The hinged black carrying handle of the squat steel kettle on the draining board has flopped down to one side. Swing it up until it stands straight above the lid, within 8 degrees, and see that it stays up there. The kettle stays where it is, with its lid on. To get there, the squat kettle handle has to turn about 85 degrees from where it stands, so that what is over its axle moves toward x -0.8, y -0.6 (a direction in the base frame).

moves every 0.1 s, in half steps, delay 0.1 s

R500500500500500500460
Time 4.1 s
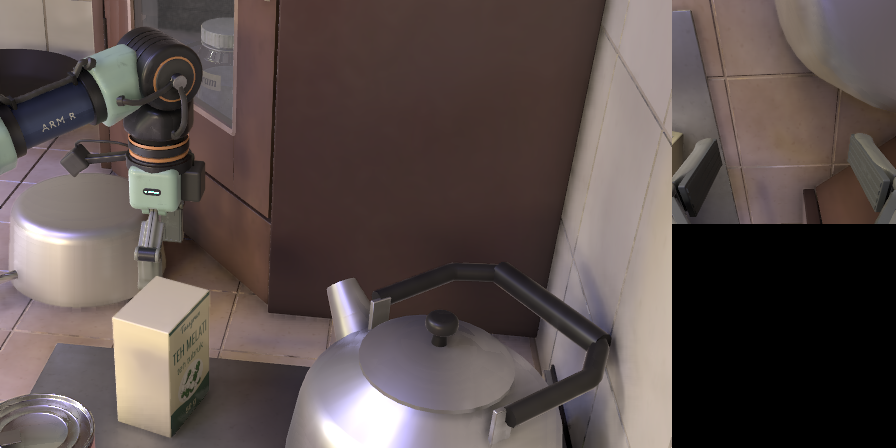C529 R461644481500600500507500600096e400593435

R503492497500502500460
R507478494501506498460
R518460486501512496460
R532444474500518494463
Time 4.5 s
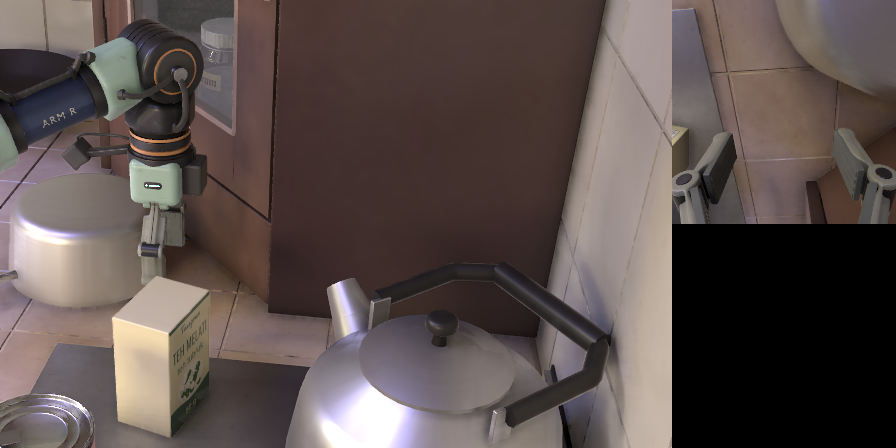C529 R462641480501600501510499599070e401593434

R550434464501524492500
R561434459501526492500
R569434454502528490500
R573436451502528490500
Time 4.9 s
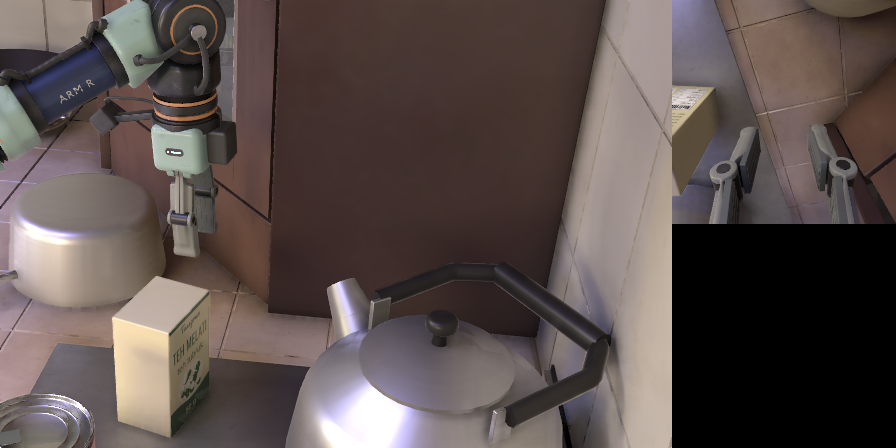C529 R473627472507600501528497596040e405592435

R577442450501528492500
R579446451499528491500
R581448452500528489500
R583452452500528489500
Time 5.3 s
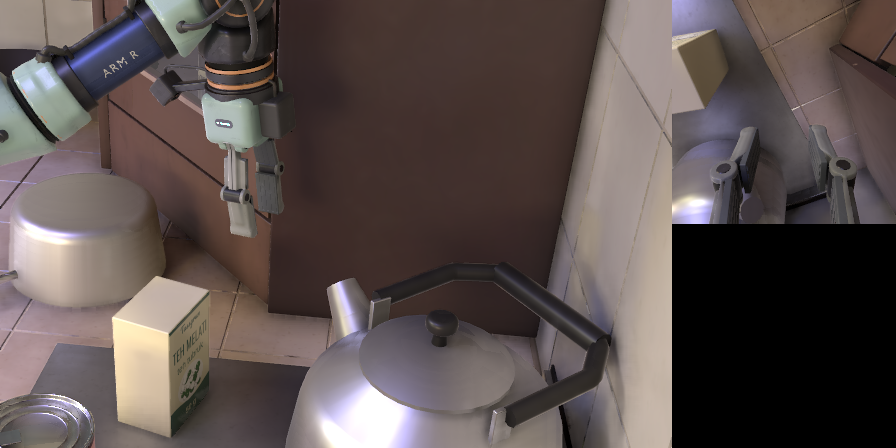C529 R492612460516599500550492586040e419588435

R584456453502528490500
R589458453502526490500
R593462454500528489500
R593468459500528489500
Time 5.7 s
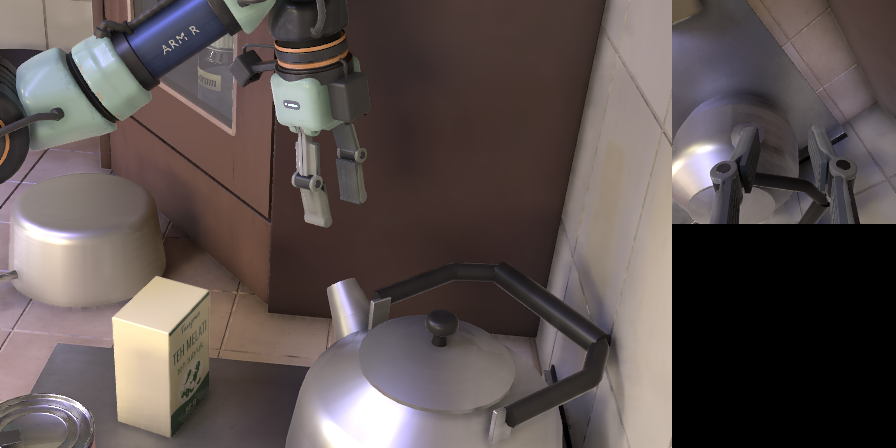C529 R509604450521598498564488576040e429582434

R596474462502528488500
R596484466502526488500
R588496476502524490500
R579506485501520492500
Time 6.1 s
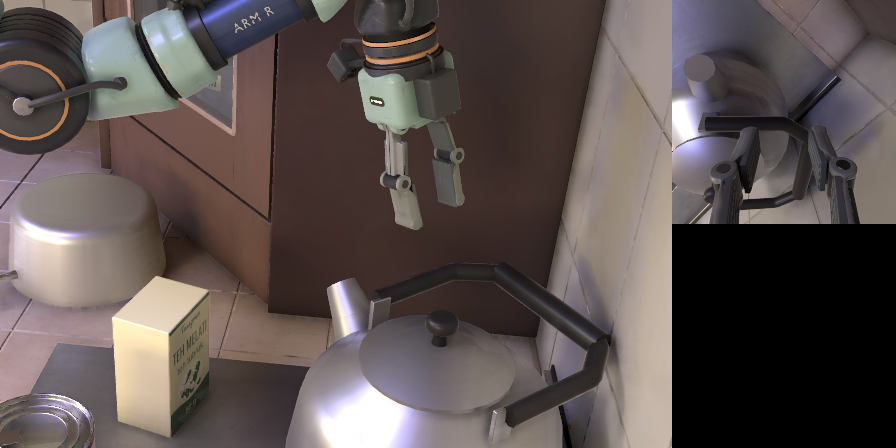C529 R531599442527596494578482560040e443573433

R558510494500514494500
R538512502500510494500
R520510503500506496500
hold
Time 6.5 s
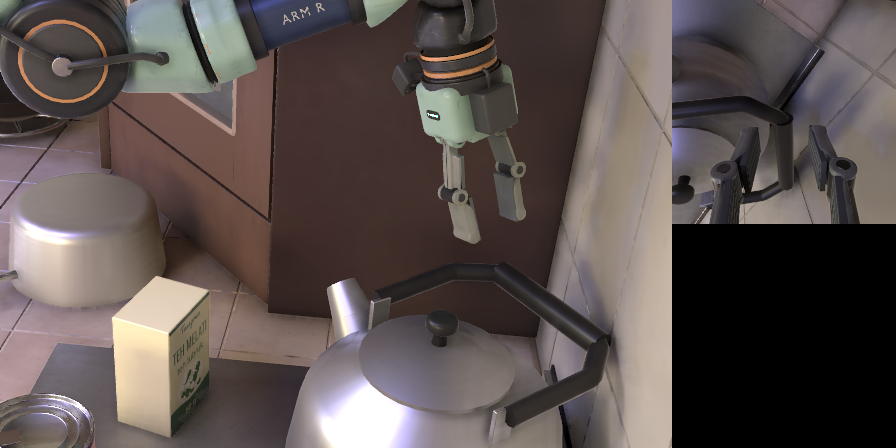C529 R542601441530595491583479552040e451564433

hold
hold
hold
hold
R506512490
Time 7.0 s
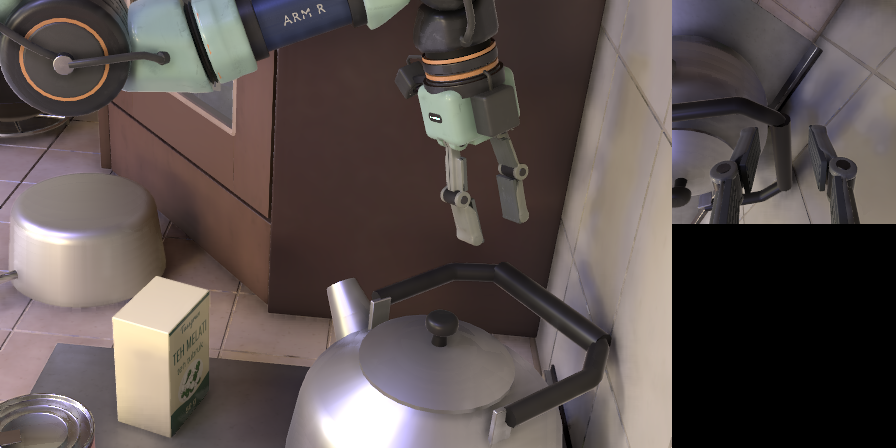C529 R542602441531595491583478551040e451564434

R515524478
R524532466
R527538463
R527544468
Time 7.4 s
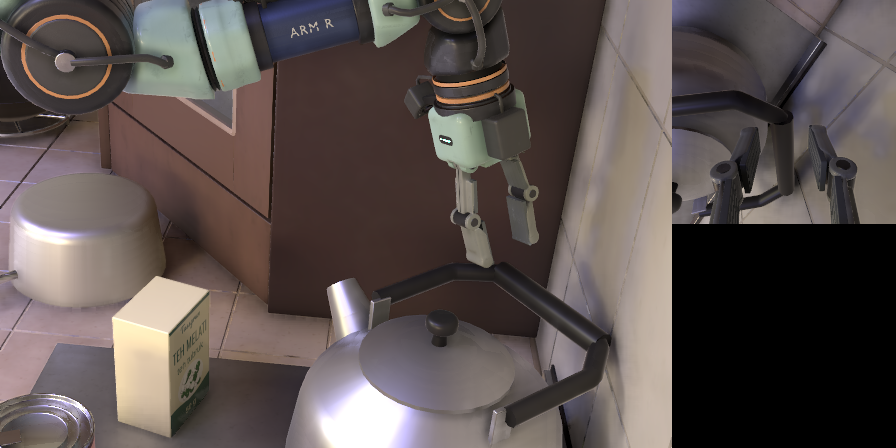C529 R546608436530595491583478551040e454561430

R525542473
R517534483
R509524493
R504512500
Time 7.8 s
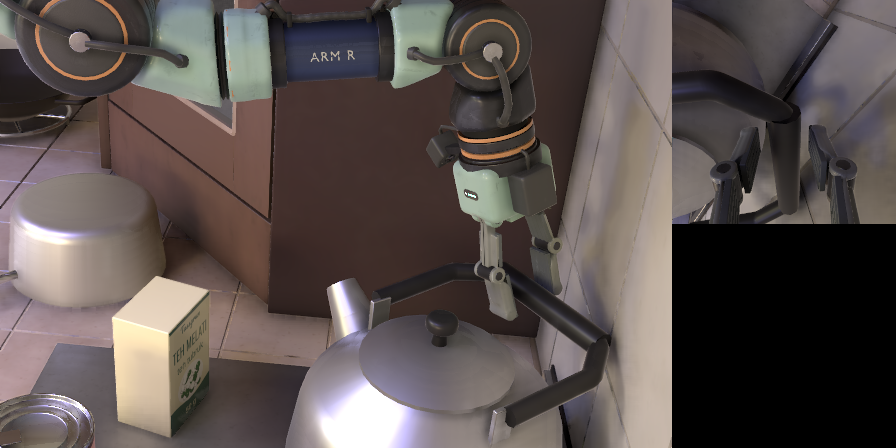C529 R551615431530595491583479551040e457557429

hold
hold
R500500500500500500460
hold
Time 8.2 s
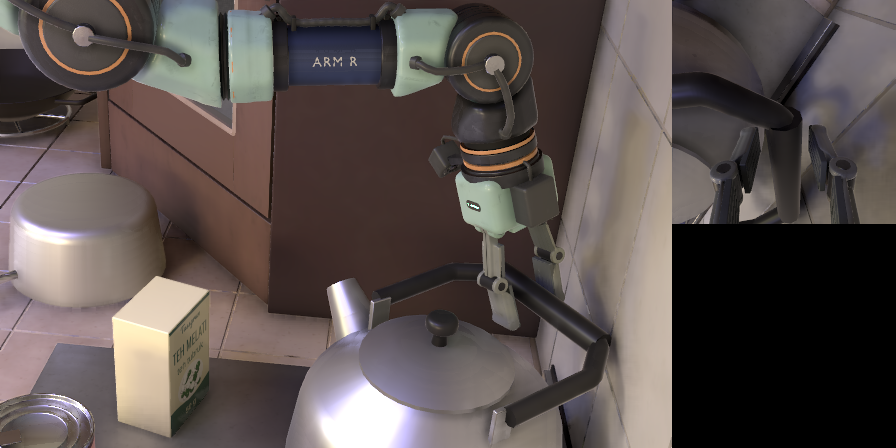C529 R551617431530595491583478551040e458557429

hold
hold
hold
hold
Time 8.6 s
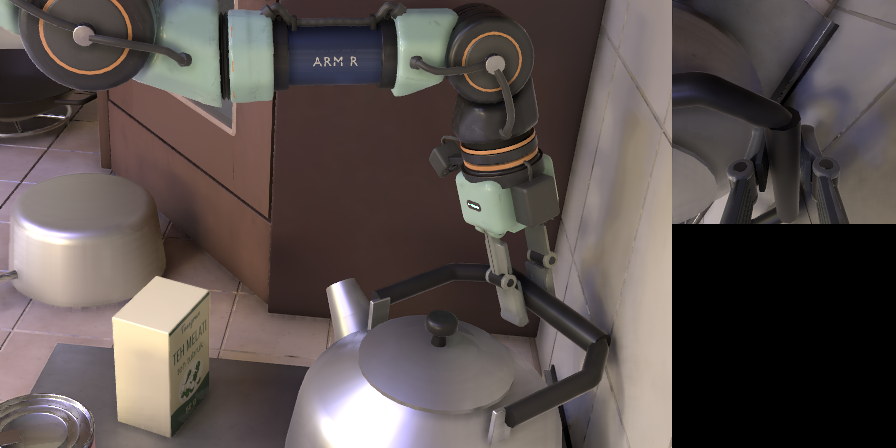C529 R551617431530595491583478551021e458556429

hold
hold
R500494500505500493500
R500484500509500486500
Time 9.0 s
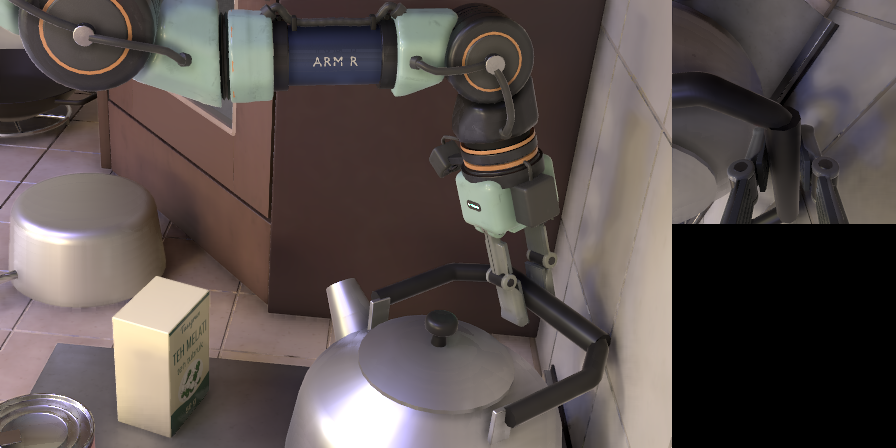C529 R551617431530595491583478551021e458556429

R499474497514500480500
R495468496517500472500
R493464495519500469500
R490464492520500469500
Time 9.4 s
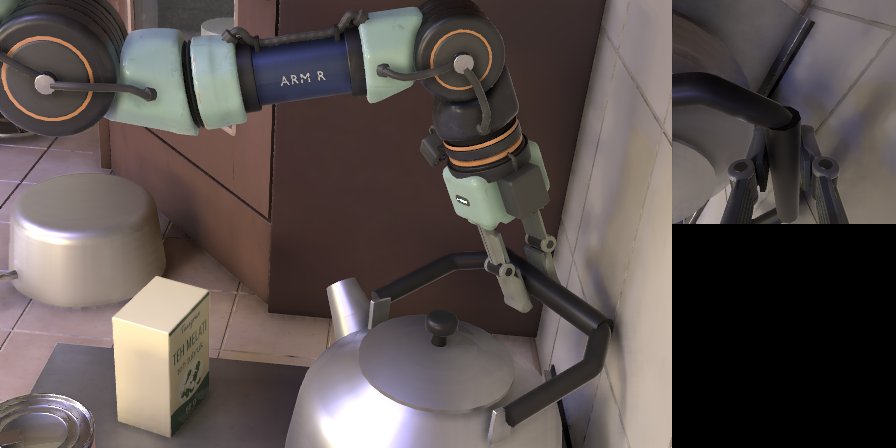C529 R551612430544590499579462549021e449567426

R488464491520500469500
R486466491520500469500
R485466490520500469500
R482466487521500467500
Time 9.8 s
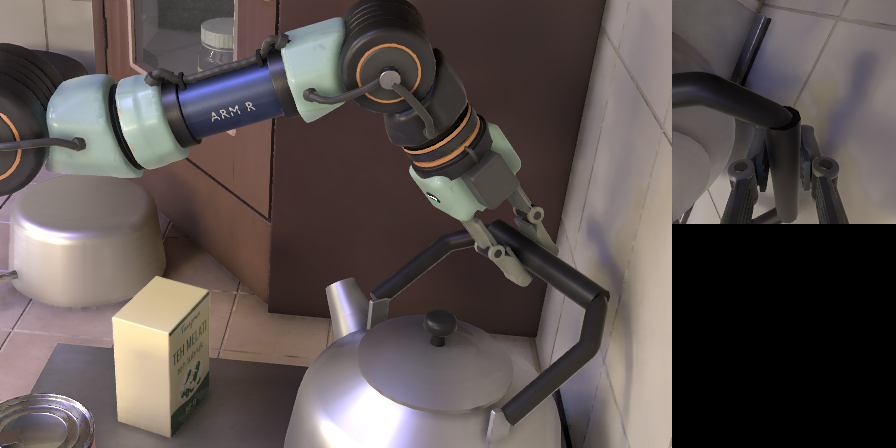C529 R548603429563576512567438541021e437578422

R480468486521500467500
R480472486520500469500
R478474485520500469500
R475476482520500469500
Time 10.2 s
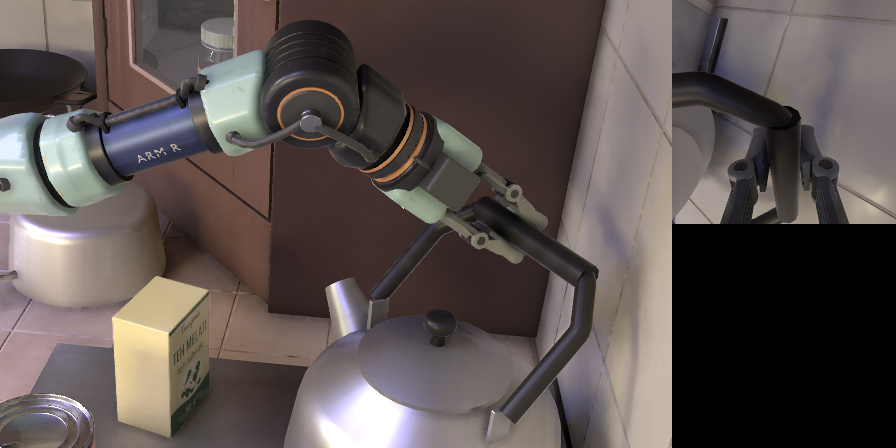C529 R544596426581554523547417529021e422587418

R473478481520500469500
R471480480520502471500
R471484480520502471500
R469486480520502471500
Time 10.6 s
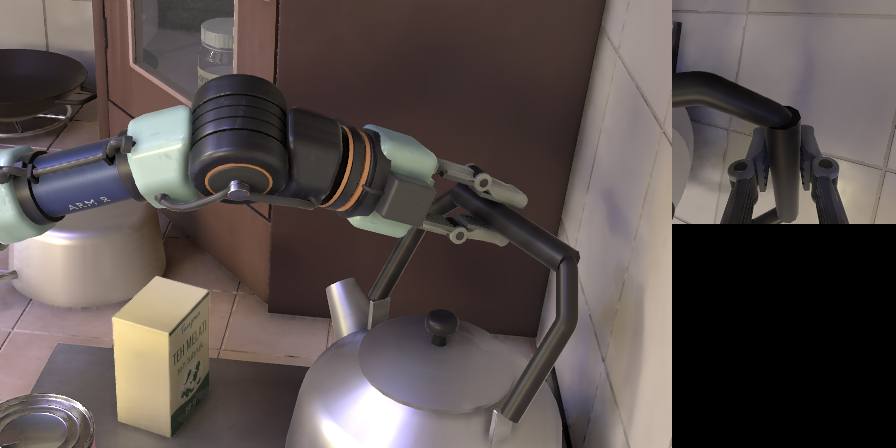C529 R538590422591528530524404515021e410592417

R467488479519502473500
R466490478520502471500
R467494479519502473500
R471496480516502476500
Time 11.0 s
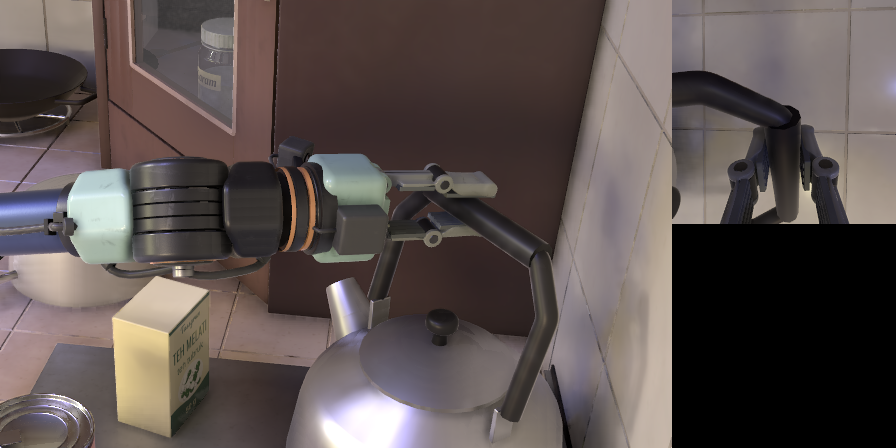C529 R532587419595504532504400502021e403594417

R477500482513502483500
R483502487508500490500
R491502495503500497500
hold
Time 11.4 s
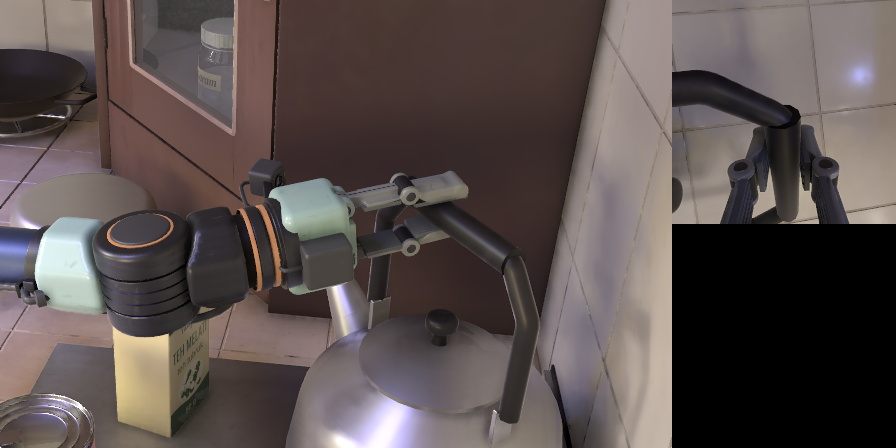C529 R526587415594486531488401492021e398594418

hold
R500502500499500502525
hold
hold
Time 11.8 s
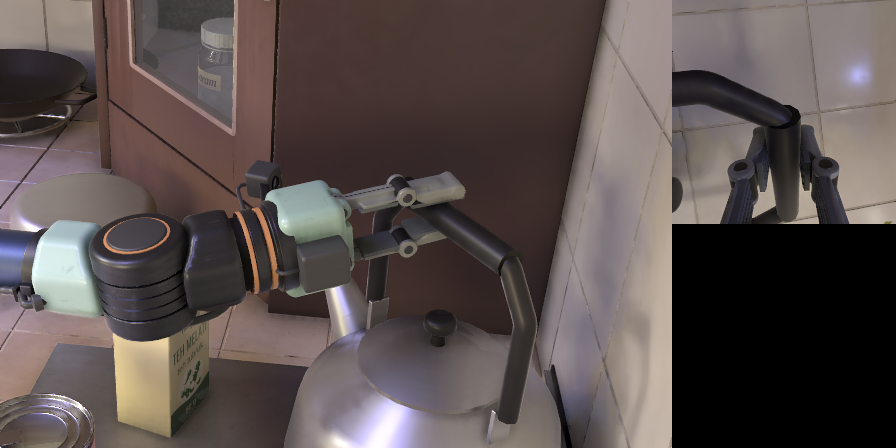C529 R526587415594486531488401492021e398594418

hold
hold
hold
R498500499
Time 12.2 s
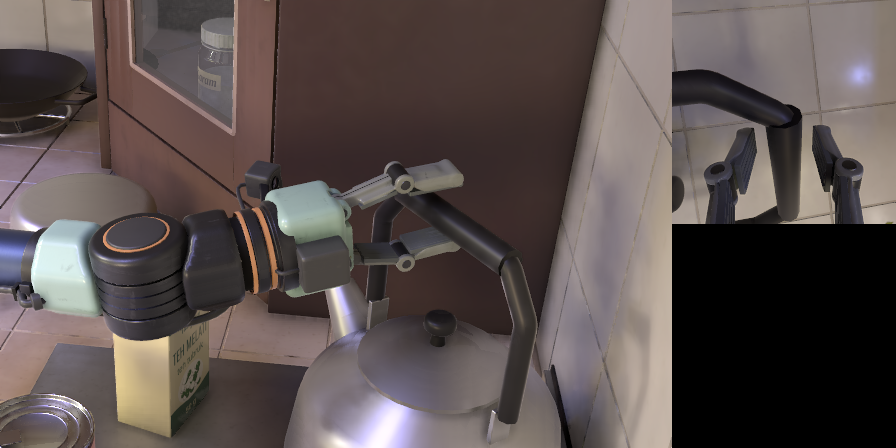C529 R526587415594486531488401492046e398594418

R489500496
R476502491
R454502485
R435500479501500498514
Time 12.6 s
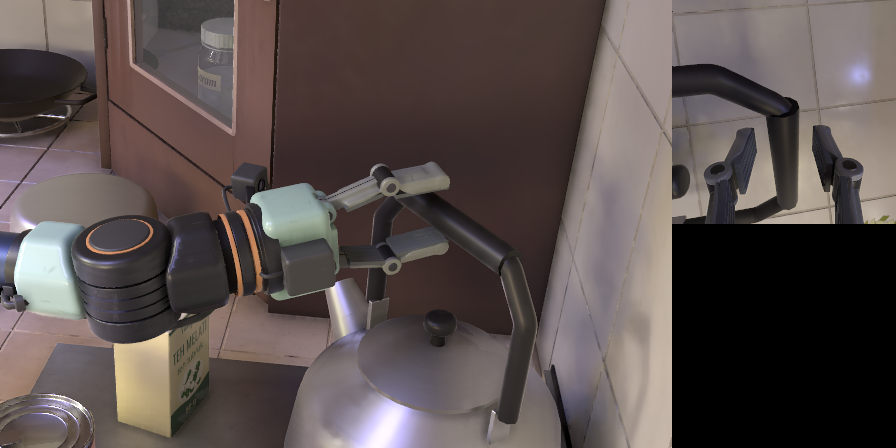C529 R522587414594487531488401492046e396595418

R420494474
R420486474
R429484477500500500500
R448486484
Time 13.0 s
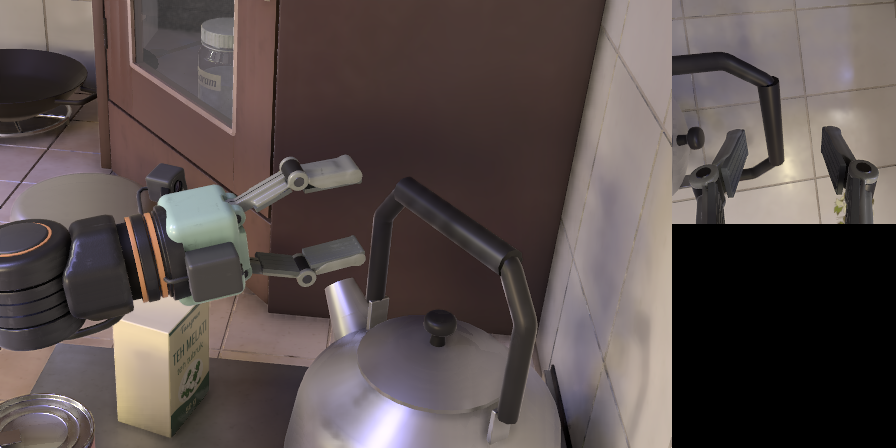C529 R505585408594486531488401492060e383596422

R473490492
hold
hold
hold
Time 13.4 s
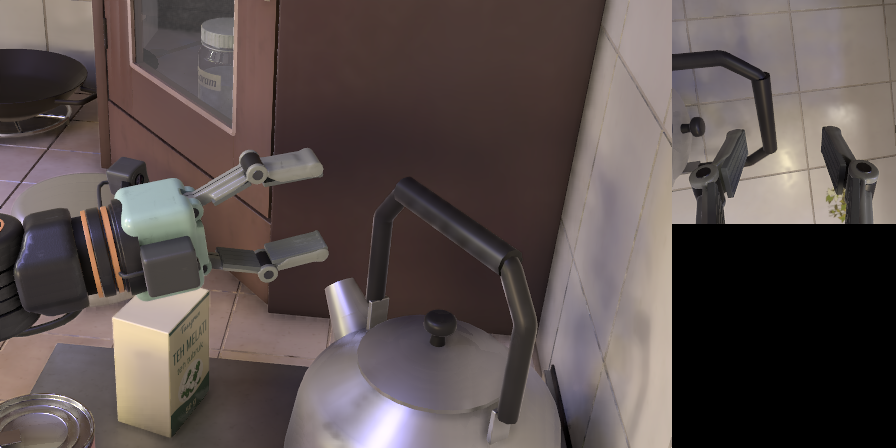C529 R500584406594486531488401492060e378595425

hold
hold
hold
hold
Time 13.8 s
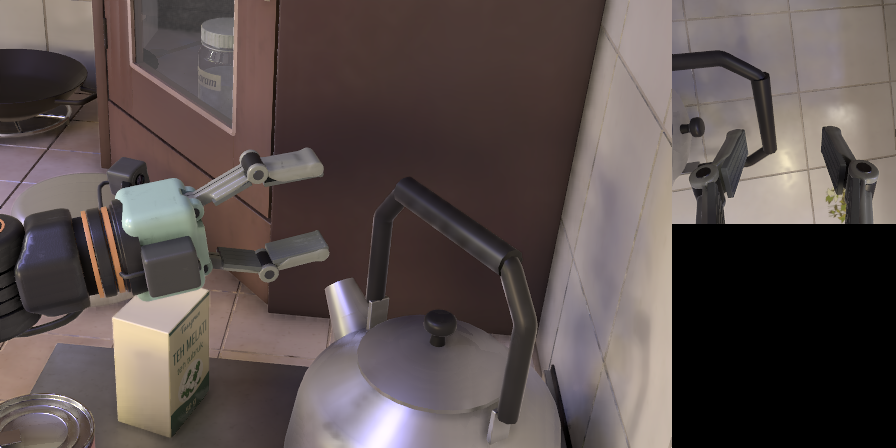C529 R500584407594486531488401492060e378595425

hold
hold
hold
hold
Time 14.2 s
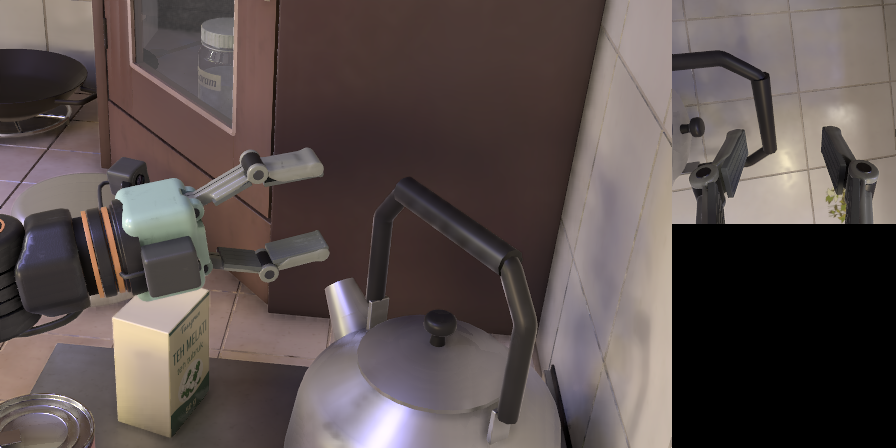C529 R500584406594486531488401492060e378595425

done
